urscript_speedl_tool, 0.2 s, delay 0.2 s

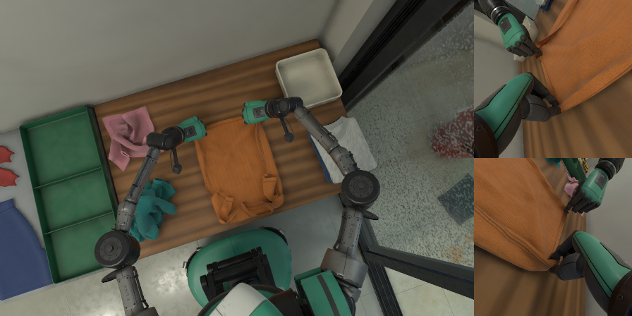R 54 1140 342, -9 96 28, -97 -2 -23, 0, tips 5 41 123, 18 51 126, 6 45 62, -10 43 56, -22 42 51. L -145 1137 285, -9 95 29, -95 1 -31, 0, tips 14 -37 126, 17 -51 125, 6 -45 64, -10 -42 56, -22 -41 51. Base. Camera 1164, 0 99 17, 100 0 0

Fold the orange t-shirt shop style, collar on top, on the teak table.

speedl(in_tool([0.000, 0.000, 0.000, 0.00, 0.00, 0.00]), a=5) # right
rq_move(254) # right
set_thumb([0.000, 0.000, 0.000]) # right
set_index([0.000, 0.000, 0.000]) # right
set_middle([0.000, 0.000, 0.000]) # right
set_ring([0.000, 0.000, 0.000]) # right
set_little([0.000, 0.000, 0.000]) # right
speedl(in_tool([0.000, 0.000, 0.000, 0.00, 0.00, 0.00]), a=5) # left
rq_move(255) # left
set_thumb([0.000, 0.000, 0.000]) # left
set_index([0.000, 0.000, 0.000]) # left
set_middle([0.000, 0.000, 0.000]) # left
set_ring([0.000, 0.000, 0.000]) # left
set_little([0.000, 0.000, 0.000]) # left
set_base([0.000, 0.000, 0.00])
